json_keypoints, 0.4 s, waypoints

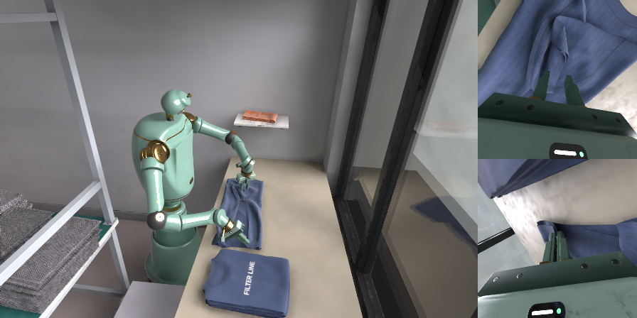R 534 -306 827, 71 2 -70, -70 5 -71, 3. L 454 126 861, -11 17 -98, 83 56 1, 30. Base. Camera 676 -1376 1877, -15 87 -47, 98 17 1
{"right": {"points": [448.5, -308.6, 911.0, 541.7, -306.6, 834.7, 525.8, -305.5, 818.6]}, "left": {"points": [467.1, 105.6, 978.3, 475.1, 139.7, 860.9, 433.5, 111.9, 860.6]}, "base": [0.0, 0.0, 0.000]}

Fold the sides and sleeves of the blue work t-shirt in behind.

{"right": {"points": [449.2, -308.8, 910.6, 543.5, -306.9, 835.3, 525.5, -305.6, 817.2]}, "left": {"points": [459.1, 115.2, 967.8, 475.0, 142.9, 849.5, 431.6, 118.2, 848.4]}, "base": [0.1, -0.2, 0.000]}
